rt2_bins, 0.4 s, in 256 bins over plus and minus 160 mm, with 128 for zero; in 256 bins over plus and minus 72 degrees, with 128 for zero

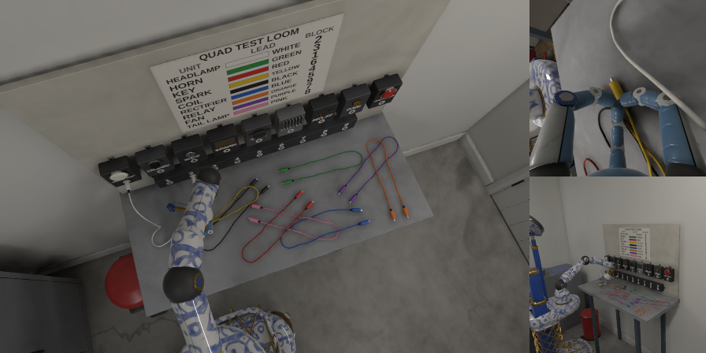R 523 -1 14, -43 46 -77, 52 -57 -63, 7, tips 0 -13 132, 10 6 133, -8 4 133. Base. Camera 261 -171 1225, 30 -10 -95, -32 -95 0

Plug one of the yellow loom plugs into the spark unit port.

0 128 128 152 128 128 128 255 128 131 128 125 126 128 129 127 129 128 128 128
